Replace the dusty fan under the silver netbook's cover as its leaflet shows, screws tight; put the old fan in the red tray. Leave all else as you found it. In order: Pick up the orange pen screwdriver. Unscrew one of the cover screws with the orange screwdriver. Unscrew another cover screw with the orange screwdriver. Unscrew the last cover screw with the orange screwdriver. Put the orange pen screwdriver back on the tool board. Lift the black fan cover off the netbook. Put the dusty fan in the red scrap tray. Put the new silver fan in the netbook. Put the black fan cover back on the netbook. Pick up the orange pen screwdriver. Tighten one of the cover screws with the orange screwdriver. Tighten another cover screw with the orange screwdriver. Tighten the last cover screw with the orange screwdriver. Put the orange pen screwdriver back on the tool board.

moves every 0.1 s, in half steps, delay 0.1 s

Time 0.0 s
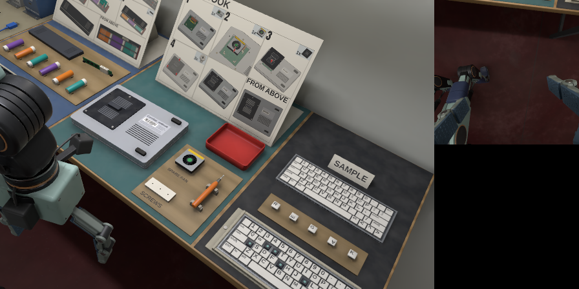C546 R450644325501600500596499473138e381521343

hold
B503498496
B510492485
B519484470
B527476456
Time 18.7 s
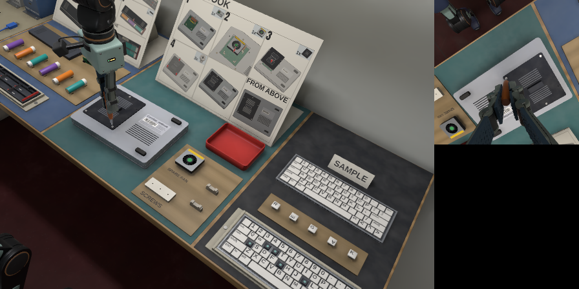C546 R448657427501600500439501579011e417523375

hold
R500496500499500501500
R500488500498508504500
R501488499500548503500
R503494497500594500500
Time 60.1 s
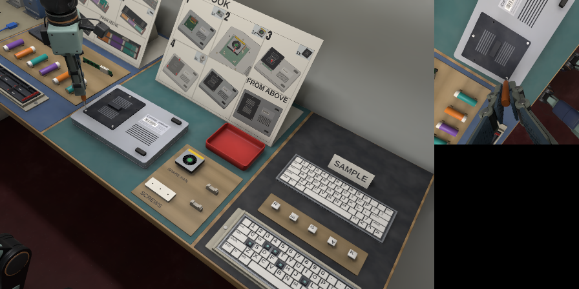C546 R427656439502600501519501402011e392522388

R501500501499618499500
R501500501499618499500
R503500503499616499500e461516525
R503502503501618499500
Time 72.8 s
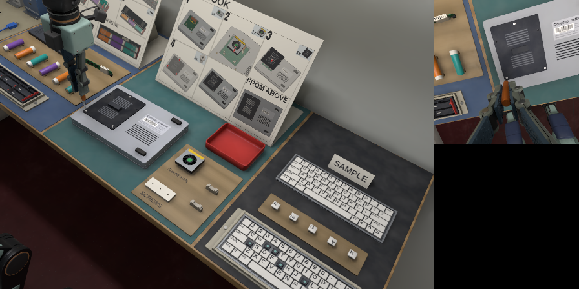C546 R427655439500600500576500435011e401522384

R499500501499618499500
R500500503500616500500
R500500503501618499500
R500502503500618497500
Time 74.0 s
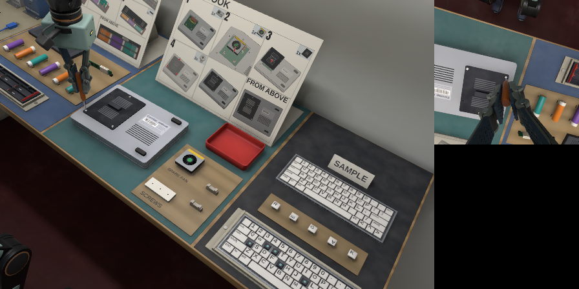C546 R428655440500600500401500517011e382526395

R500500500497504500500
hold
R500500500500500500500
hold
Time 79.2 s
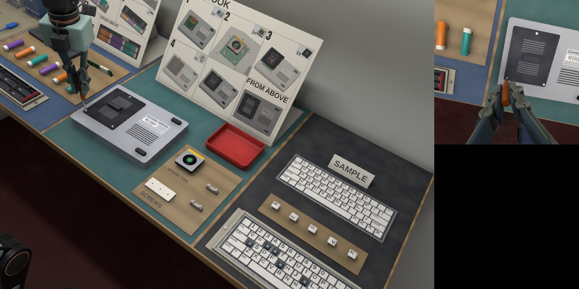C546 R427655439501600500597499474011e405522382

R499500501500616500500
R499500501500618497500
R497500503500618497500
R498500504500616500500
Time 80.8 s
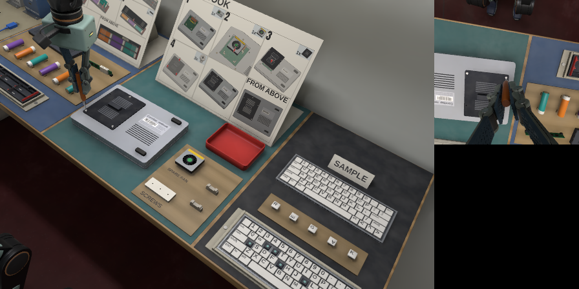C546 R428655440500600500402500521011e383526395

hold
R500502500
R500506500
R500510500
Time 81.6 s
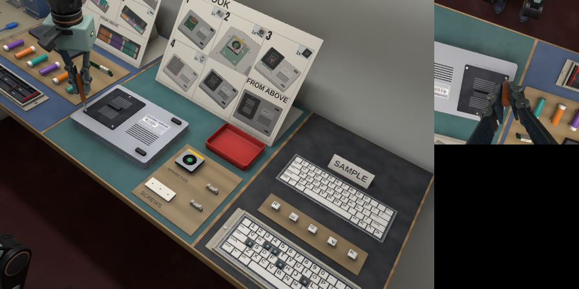C546 R428657441500600499400500496011e384526395

R497508497501382501500
R497508497501382501500
R497508497500382503500
R497508497499380501500
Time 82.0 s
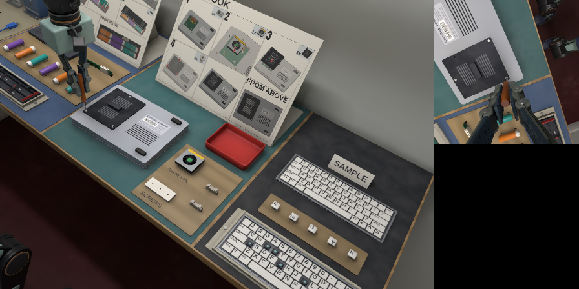C546 R427657440501600499440500420011e390524391

R499508496500380503500
R500508497500380503500
R500508497500380503500
R500508497499380501500
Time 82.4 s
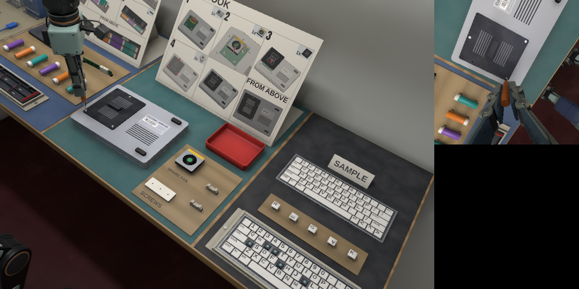C546 R427657440501600500525499403011e397523388

R503508497500382500500
R503508497500380503500
R503508497500382503500
R501508499499380501500
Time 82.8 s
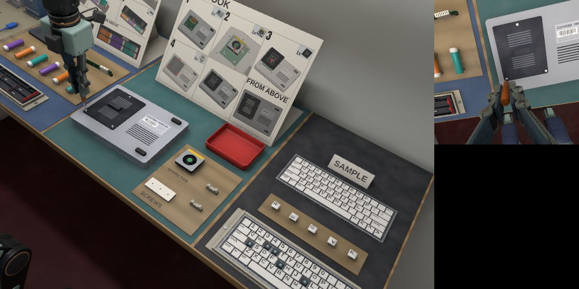C546 R427657439501600500586499449011e403523384

R501508499500380500500
R504508499501380501500
R504508499500380503500
R503508500499380501500
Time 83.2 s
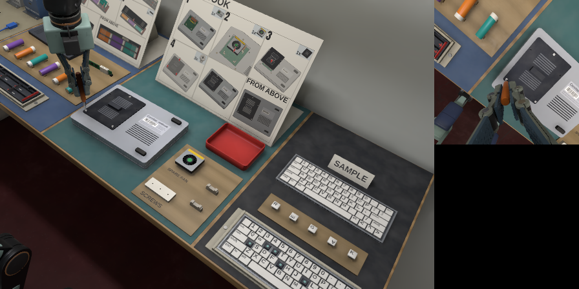C546 R428657439500600501589499545011e410523381

R501508501500380500500
R501508501500380500500
R503508503500380500500
R503508503501382501500e550520486
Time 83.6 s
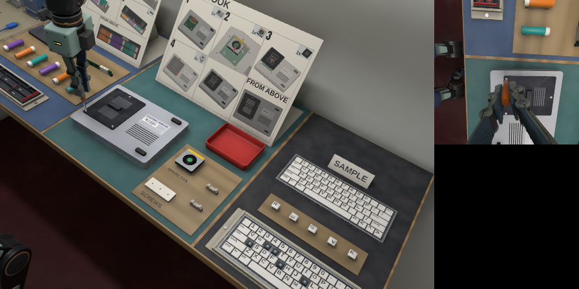C546 R428657440500600500521500598011e418525378

R503508503501380501500
R501508504501380501500
R500506503501388501500
R500496503501432501500
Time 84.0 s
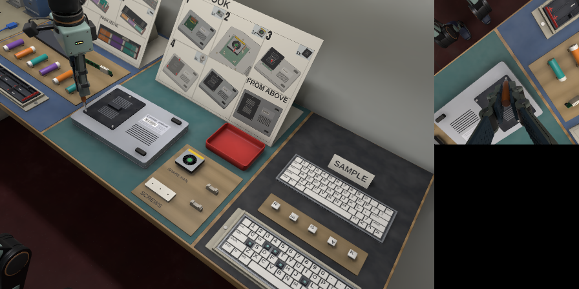C546 R428657440499600499437500578011e428529375

R500488500500482500500
R500488497500544500500
R499494499500594500500
R501500499499614499500
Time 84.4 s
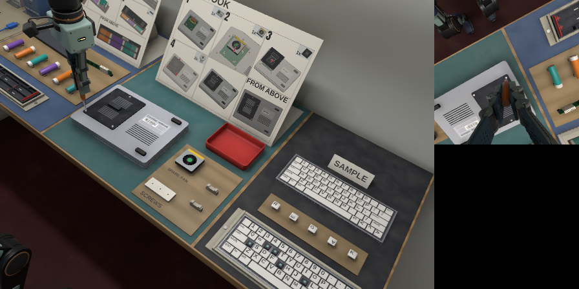C546 R428655440499600500441499581011e429529373

R500500497499616499500
R500500497499616499500
R500500497499616499500
R499500499500618497500
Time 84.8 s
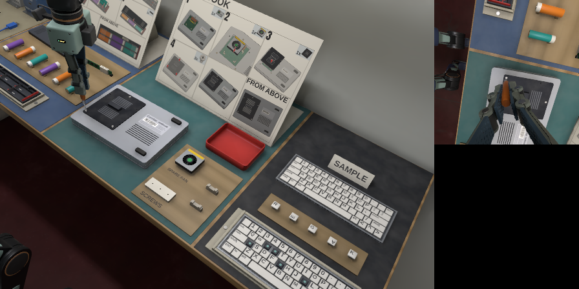C546 R428655440499600500526500597011e420525376

R499500499500616497500
R497500497500618500500
R496500498500618500500
R497500500499618499500
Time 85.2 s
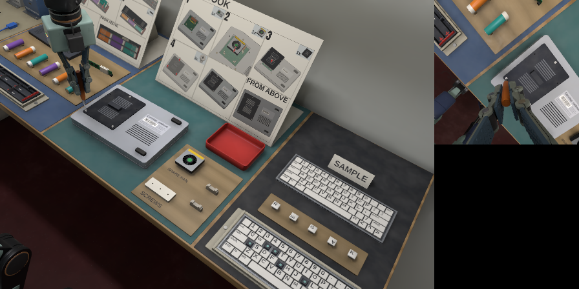C546 R428655439500600501591500540011e412523379

R497500500499618499500
R497500500499616499500
R497500500500618497500
R497500503500618497500
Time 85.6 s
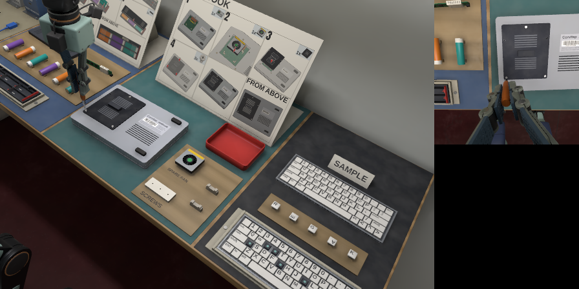C546 R427655439501600500589499454011e405522382

R497502503500618500500
R500502503500616500500
R500500503500618497500
R500500503500618497500
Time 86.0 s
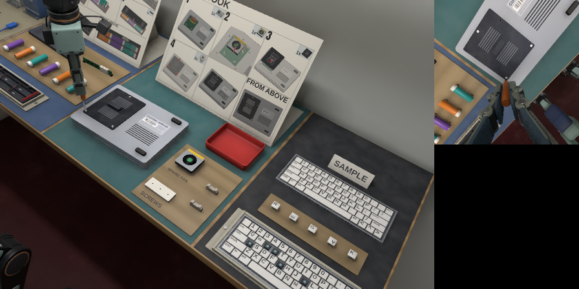C546 R427655440501600499520499402011e399522386

R500500503500618500500
R503500503500616500500
R503500503499616499500
R501502501499618499500
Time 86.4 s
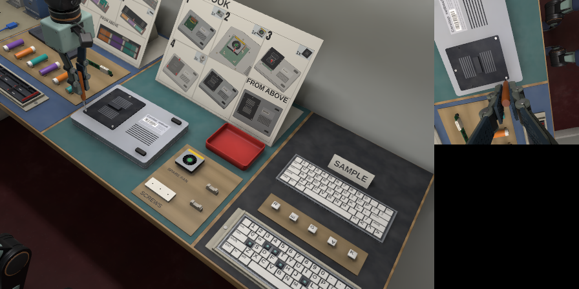C546 R427655440500600499436499423011e393523389

R503502500500618497500
R503500500500616497500
R501500499499608499500
R501500499500568500500
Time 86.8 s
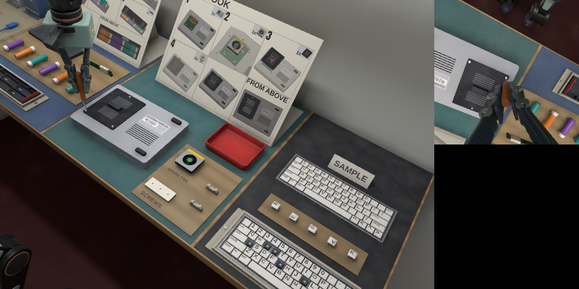C546 R428655440500600499400500490011e386525393

R500500500500524500500
hold
hold
R500504500
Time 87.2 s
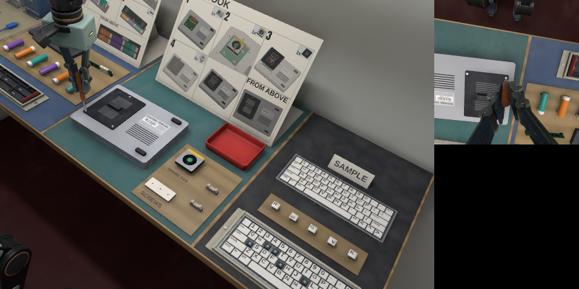C546 R428655440499600499402500521011e384525394

R500508500499500501500
R501510501
R501510501500492500500
R499506501500454500500
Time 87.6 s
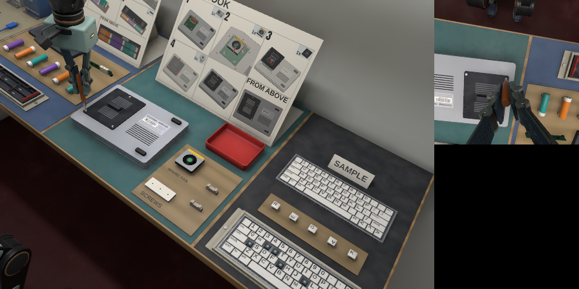C546 R428657441499600498402499521011e385526396

R497506500500412500500
R497506500501394501500
R497506497501388501500
R497506497500388503500
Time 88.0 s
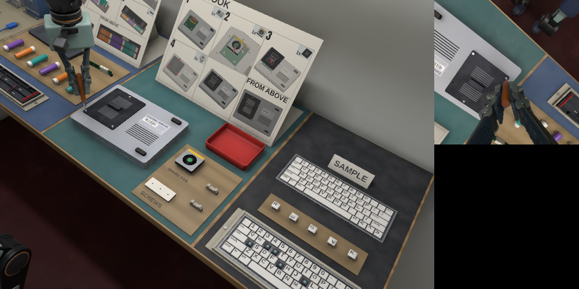C546 R427657441501600498409500458011e388525394

R497506497500388503500
R500506497500388503500
R499506496501390501500
R500506497501390501500
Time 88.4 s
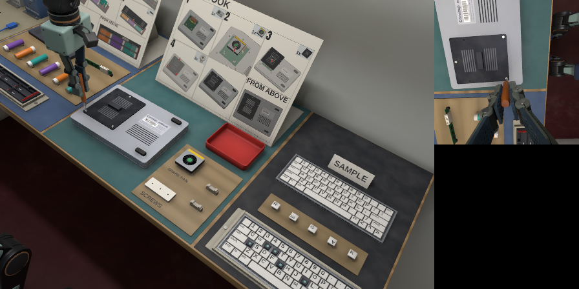C546 R427657440501600499470499404011e394524390

R500504497499388501500
R500504497499388501500
R502504496501390501500
R503504497501390501500e539500480
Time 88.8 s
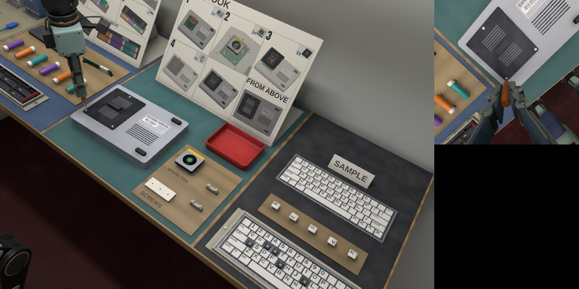C546 R427657440502600500551499414011e399522386

R501504499499390501500
R503504500499388501500
R503504500501388501500
R503504500501390501500
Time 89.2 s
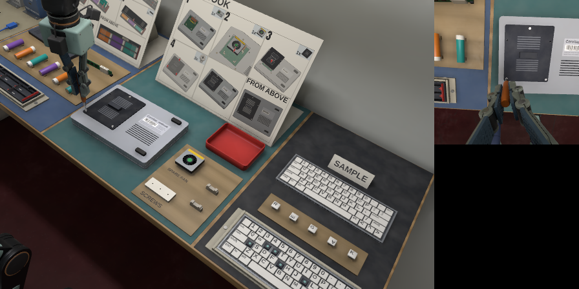C546 R427657439501600501598499480011e407522382

R503504500501390501500
R504504502501388501500
R504502502500388500500
R503502503500390500500
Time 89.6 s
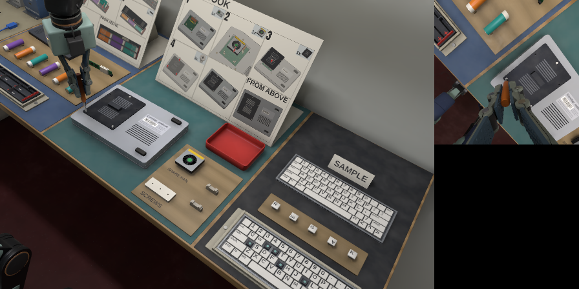C546 R428657439500600501581500559011e414524379

R501502504501388501500
R503502503501388501500
R501502504501390501500
R501502504501390501500
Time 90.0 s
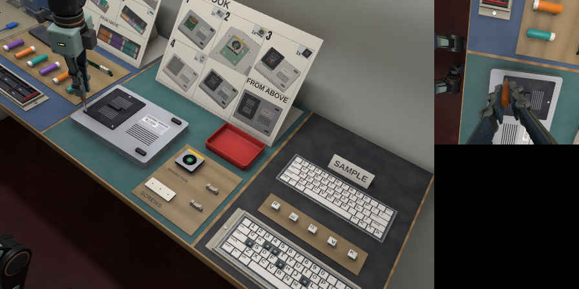C546 R428657440499600500520500598011e422526376

R501502504501392501500
R501500501501408501500
R500498500501430501500
R501496499500450500500
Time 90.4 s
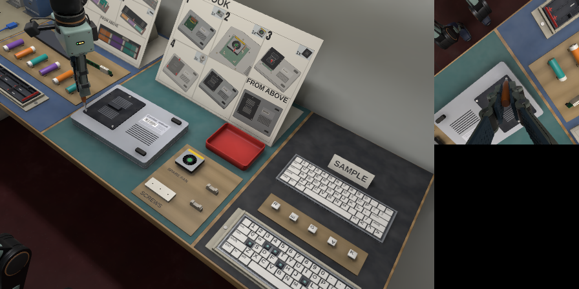C546 R428657440498600499441500581011e430530374

R501494499500466500500
R500492500500480500500
R501490499500488500500
hold
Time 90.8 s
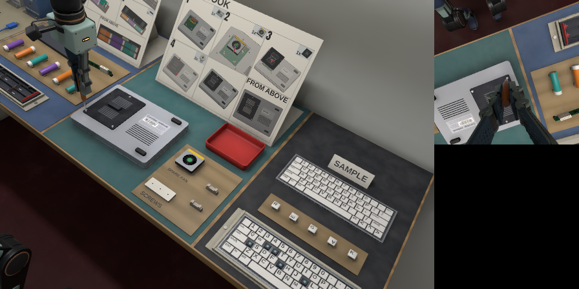C546 R429655440498600499424500565011e432531372

hold
R500500500
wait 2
R500496500
R500492500500508500500
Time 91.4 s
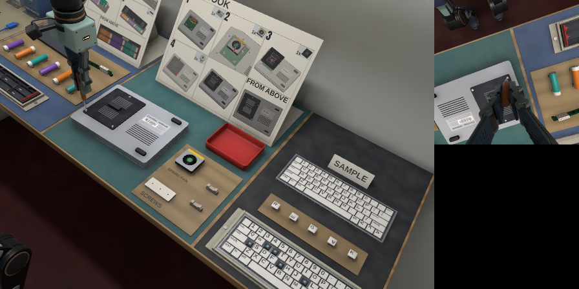C546 R429655440498600499423500564011e432531372

R504490502499546499500
R510490505499588499500
R510492507499608499500
R512496508499610499500
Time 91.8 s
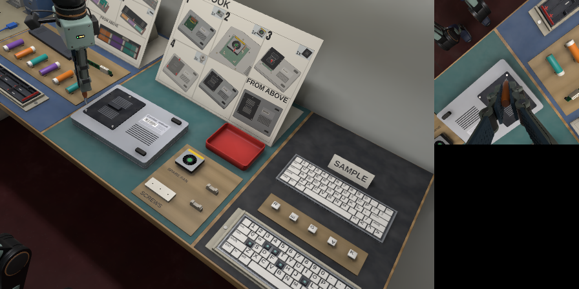C546 R430653440498600499449500586011e428528372

R515500508500610497500
R515500508500610497500
R515500508499612499500
R517500509500610500500
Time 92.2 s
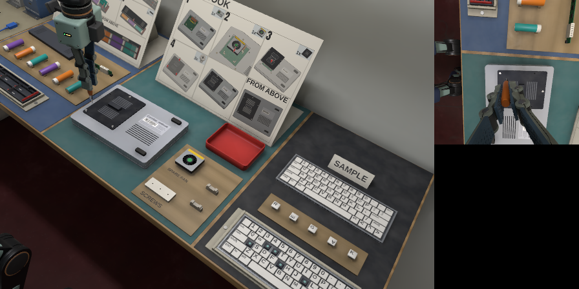C546 R433652442499600500530501595011e422526376

R518500511501612499500
R517500512500612497500
R515500513499610499500
R518500513500610500500
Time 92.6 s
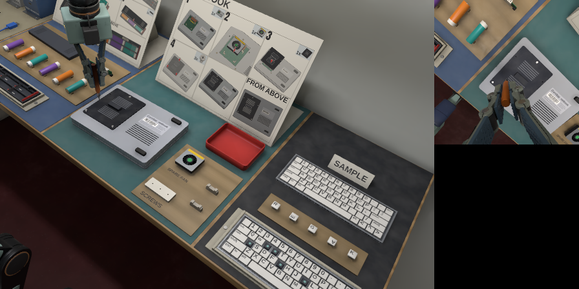C546 R437652444499600501595500530011e417525380

R518500513501610499500e487504518
R518500513499610499500
R519500515499610499500
R518500516501610499500
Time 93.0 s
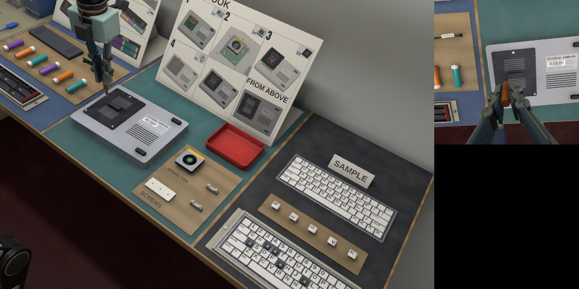C546 R441652448500600501586500449011e413526385

R518500516501612499500
R518500516501610499500
R518500516499612499500
R519500515499612499500
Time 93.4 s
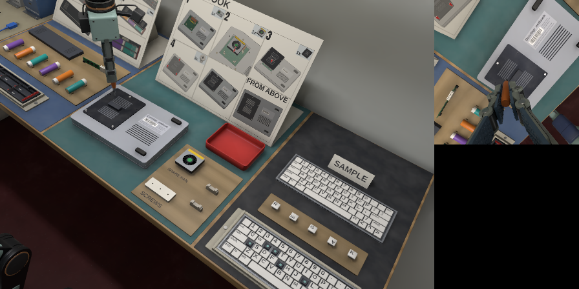C546 R445652451501600501529501404011e409528391

R519500515500612497500
R519500515501610499500
R516500515501610499500
R518502513500610500500
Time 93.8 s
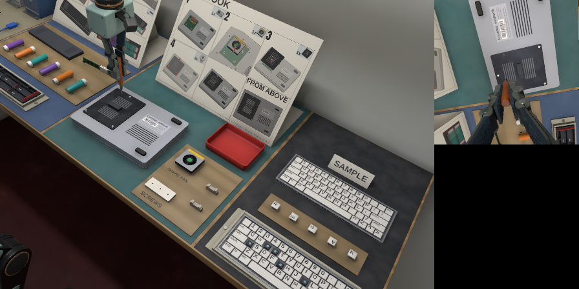C546 R449652454501600500439501421011e404532397

R517500512499612499500
R517500512499612499500
R514506509500610497500
R511514506501602499500
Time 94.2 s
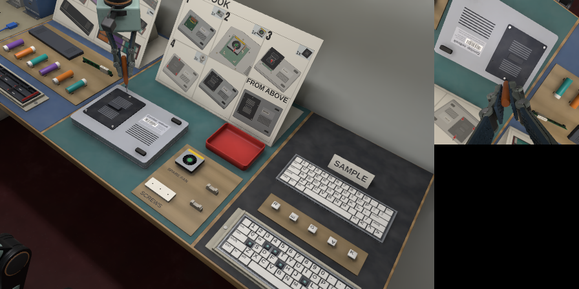C546 R453653457501600498400500494011e400537404

R507516505501564499500
R504514502
R500508500500502500500
hold
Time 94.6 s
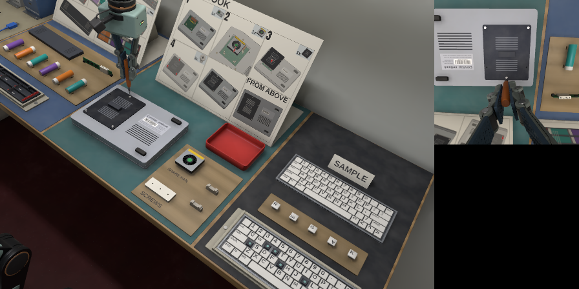C546 R454656458500600499405501532011e398540408

hold
R500504500
R500508500500502500500
R500510500
R500510500
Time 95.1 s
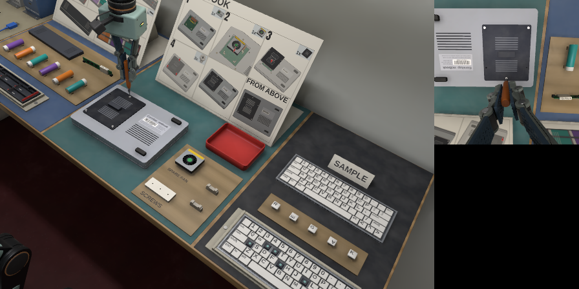C546 R454657458500600499405501533011e399541408

R500508500
hold
hold
R499508499500450500500
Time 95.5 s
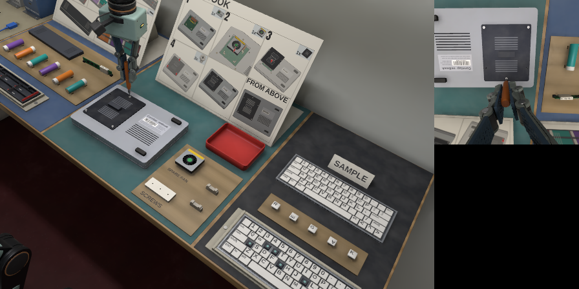C546 R454657458500600499406501533011e399541409

R497508500501400501500
R499508499501382501500
R499508499501382501500
R497508497500380503500
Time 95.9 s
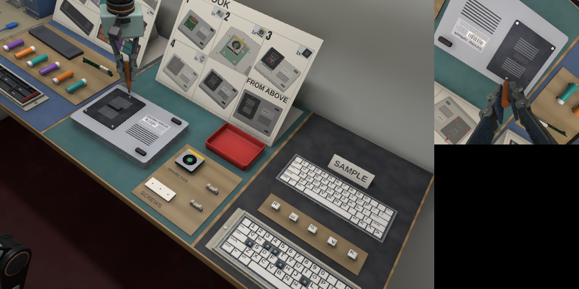C546 R454657458501600499407501464011e402539406

R499508499500380503500
R500508497500380503500
R500508497501380501500
R500508497501380501500
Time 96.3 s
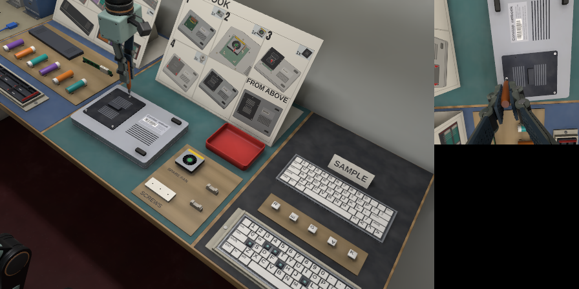C546 R453657457501600500469500405011e409537401

R500508497501382501500e542500475
R503508497500382503500
R503508497500380503500
R503508497501380501500
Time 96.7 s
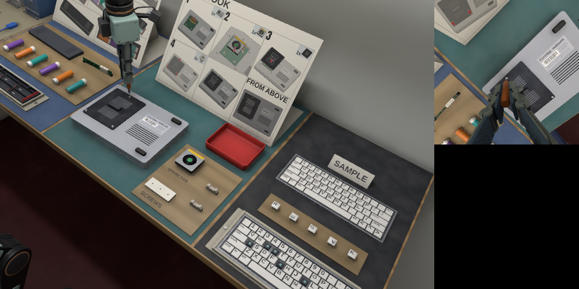C546 R453657457500600500555500416011e416536395

R501508499501380501500
R503508500501380501500
R503508500501380501500
R503508500501380501500
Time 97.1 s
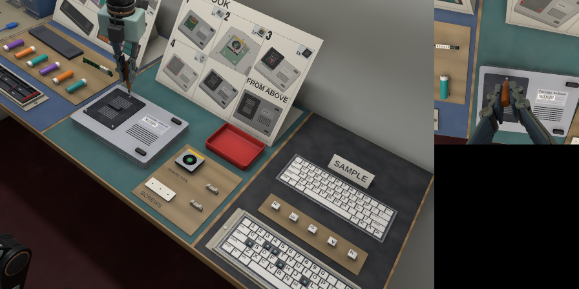C546 R454657456500600501600500490011e424537391

R503508500500382503500
R504508502499382501500
R501508501500380500500
R501508501501380501500
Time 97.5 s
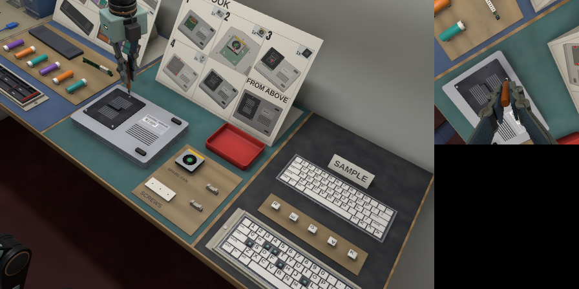C546 R454657457499600499570501572011e431540387

R503506503501382501500
R503506503500380503500e540526482
R503506503501382501500
R501506501501380501500
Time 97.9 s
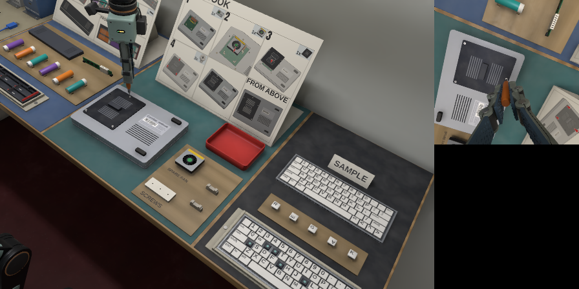C546 R454657457499600499488501599011e438544384

R499504501501388501500
R500496500500430500500
R501486499500484500500
R501486499500544500500
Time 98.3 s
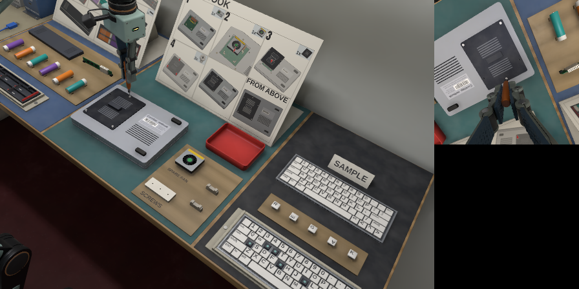C546 R454657457500600499432501573011e443547381

R501496499500592500500
R501500499500612500500
R500500497499616499500
R500500497499616499500
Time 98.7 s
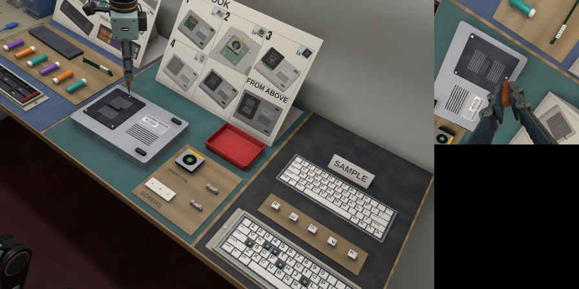C546 R455655457499600499493501600011e439544382

R499500499499616499500
R499500499499616499500
R497500497500618497500e473484512
R497500497500618497500
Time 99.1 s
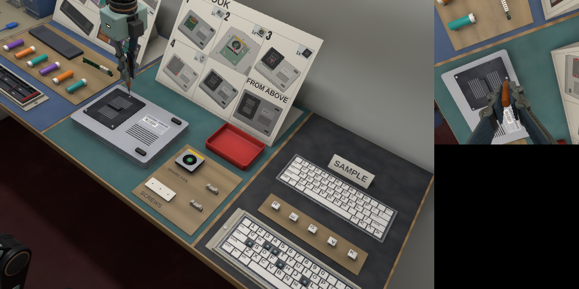C546 R454656457499600499565501576011e432540386

R497500500500616500500
R496500501500618500500
R497500500499618499500
R497500500499616499500
